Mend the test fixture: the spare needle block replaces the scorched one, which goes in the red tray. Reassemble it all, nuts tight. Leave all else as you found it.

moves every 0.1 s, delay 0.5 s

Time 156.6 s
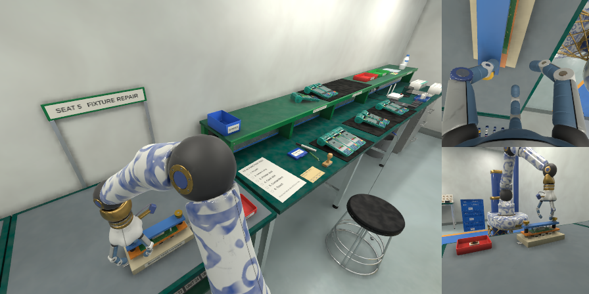C533 R431660335500600500535500406057t500461647i531518647m469518647e490551304

R508500526500492500500
R506500521t500499500
R499500515
R498499508
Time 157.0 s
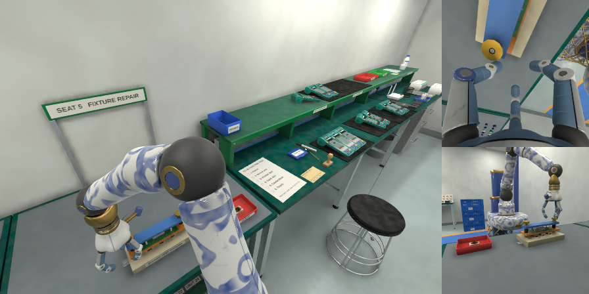C533 R422660333500600501547500412054t500466646i531518647m469518647e487554307

hold
R500500500
R500500500500499500500
R500500500
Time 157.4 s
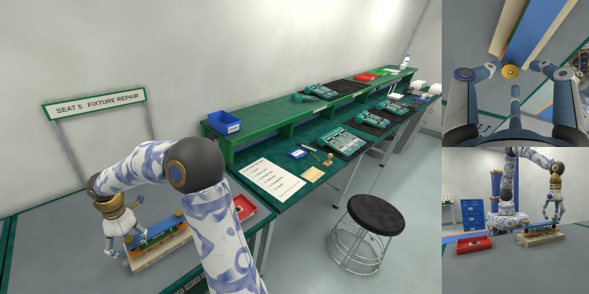C533 R423660344500600500556500417055t500464647i531518647m469518647e487557313

hold
Rt500502500i497498500m503498500
Rt500508500i492495500m508495500
R500500500500501500500t500512500i489493500m511494500
